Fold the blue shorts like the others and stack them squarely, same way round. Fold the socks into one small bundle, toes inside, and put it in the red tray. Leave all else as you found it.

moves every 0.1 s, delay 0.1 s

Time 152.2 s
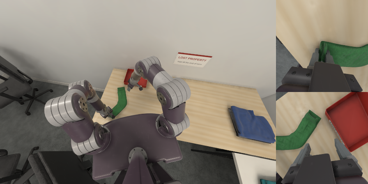C562 R485696369480595522558494581086e512582325 L432728310504600505567494574018e430601306

R527495489498516499500 L503503502500500500494
R527496489499515499500 L503503502
R527497489499515499504 L502503501500500501494
R527497489499514499500 L503503502500500501494
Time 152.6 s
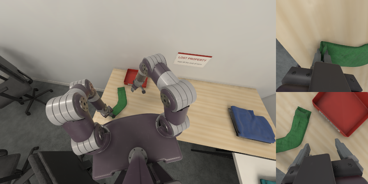C562 R497694364486596524576495565090e517576323 L433727311504600505567494574007e430601307

R525497489499513500500 L503503501
R524499489499512500500 L502503501
R523499490499511499504
R521499491499510499500
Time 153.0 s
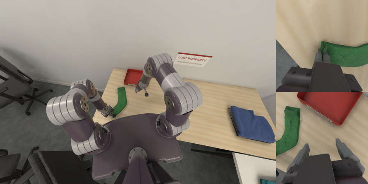C562 R507693360491596525587495549094e521574320 L433727312503600504567495574007e432601307

R518500492499508500500
R511500495500505500500
hold
hold
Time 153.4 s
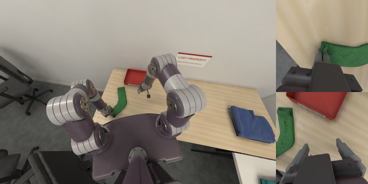C562 R513693357493596525591496540094e525572319 L433727312503600504567495574007e432601308

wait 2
R500500500
hold
R499500500
hold
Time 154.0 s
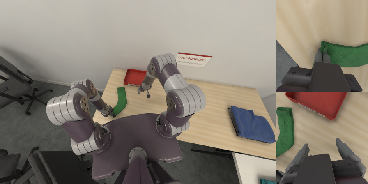C562 R513693357494597525591495540094e525573319 L433727312503600504567495574007e432601308

hold
hold
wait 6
L503498501
L505493504499499500500
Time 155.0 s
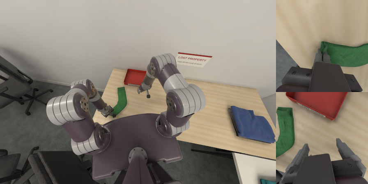C562 R513693357494597525591495540094e524573319 L434727312503600504567495574007e432601307

L506489506
L506486507500499500500
R501499499 L507485507500498500500
L507484507
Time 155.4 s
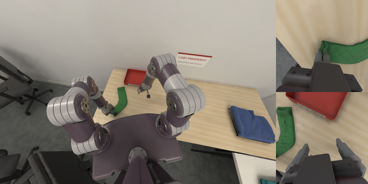C562 R513693357494597525591495540094e525572318 L436722314503600504566495575007e435596309

L508484509500498500500
L509484511500498501500
L510484512499497501500
L511483513499496500500
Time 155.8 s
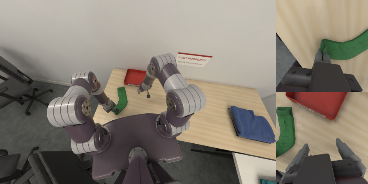C562 R513693357494597525591495540094e525573318 L440715319502600503563496577007e439590310

L512482514499494500500
L514482515499492500500
L515482517499492500500
L515482518499492501500
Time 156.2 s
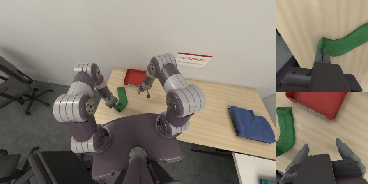C562 R513693357494597525591495540094e525573319 L446707326501600502555498583007e444582316

L512487516499493501500
L508492513499494500500
L506494511500495500500
L505495511500495500500
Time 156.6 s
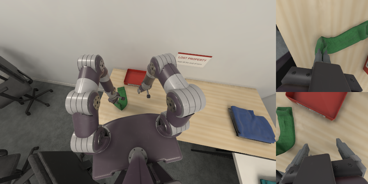C562 R513693357494597525591495540094e524572318 L450702333500600500546500589007e449576323

L504498511500495500500
L504501512500495500500
L504502514500494499500
L505505517500493499500
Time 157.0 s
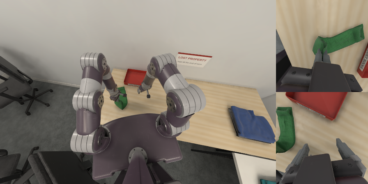C562 R513693357494597525591495540094e525572318 L452702338499600500539500592007e452576325

L505509519501492499500
L505511519501492500500
L504511518500493500500
L503512516500493500500
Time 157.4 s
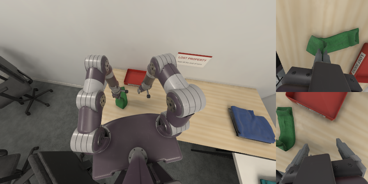C562 R513693357494597525591495540094e525572318 L455706346500600500528500596007e453581328

L503512515501494500500
L503512513501496500500
L502513512501497500500
L502513511501497500500
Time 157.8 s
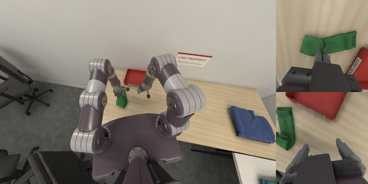C562 R513693357494597525591495540094e525572318 L456712353500600500520500598007e454588330

L502513510500497500500
L502512509500497500500
L502512508501498500500
L501511506501498500500
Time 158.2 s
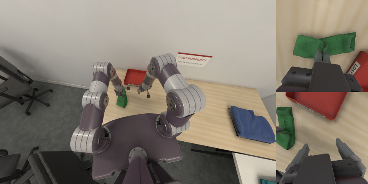C562 R513693357494597525591495540094e525572318 L457718358500600500516500599007e454595332

L501509505
L501505502
hold
hold
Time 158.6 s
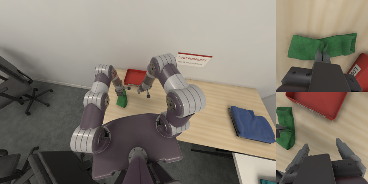C562 R513693357494597525591495540094e525572318 L457722359500600500515500599007e455600333

hold
hold
L499499499
hold
L499499499
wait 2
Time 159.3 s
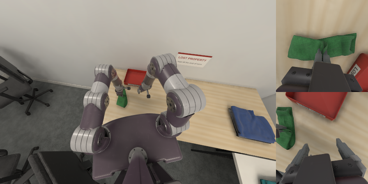C562 R513693357494597525591495540094e525572318 L457722359500600500515500599007e454600333

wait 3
L500500499
L500501499
L500502498
L500501498500500500505
L500500498
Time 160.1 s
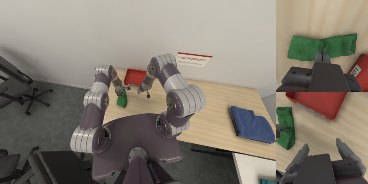C562 R513693357494597525591495540094e525572318 L457723359500600500515500599009e454600333

L500499498500499500511
L499499498
L499499498500500500515
L500498497
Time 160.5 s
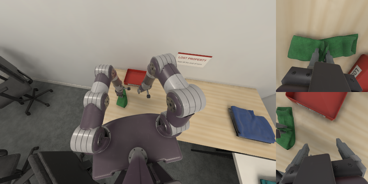C562 R513693357494597525591495540094e525572318 L457723359500600500514500599036e454600333

L500498497500500500507
L499496497
L499493496
L500487495
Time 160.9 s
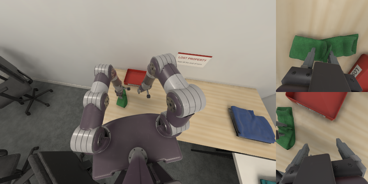C562 R513693357494597525591495540094e525572318 L456721358500600500514500599045e454599333

L500482495
L499481493
L499482491500500500503
L498488489500501500500
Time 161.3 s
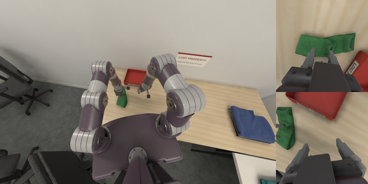C562 R513693357494597525591495540094e524573318 L456714355500600500514500599047e454592331

L498495487500502500500
L498498484500503500500
L498499480499504500500
L497500476499505500500
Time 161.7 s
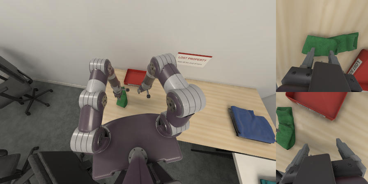C562 R513693357494597525591495540094e525573318 L456712349500600501518499598048e454588330

L497501471500504500500
L497501469500504500500
L497502469500504500500
L498501480
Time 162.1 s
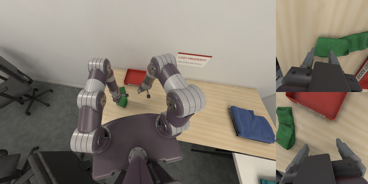C562 R513693357494597525591495540094e525573318 L454713337500600500525500597048e453586329

hold
hold
hold
L502509499504500499500
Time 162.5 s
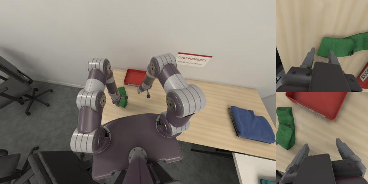C562 R513693357494597525591495540094e525573318 L454713334500600500525500597048e453586329

L505519499507500498500
L506522499509500498500
L505520500509500498500
L503516501507500498500
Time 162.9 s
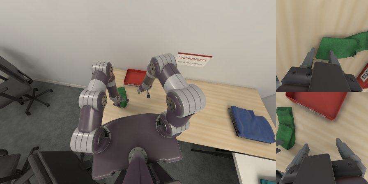C562 R513693357494597525591495540094e525573318 L456721334502599510525489596048e454593331

L502511500505500498500
L501507499503500499500
L500504500
hold
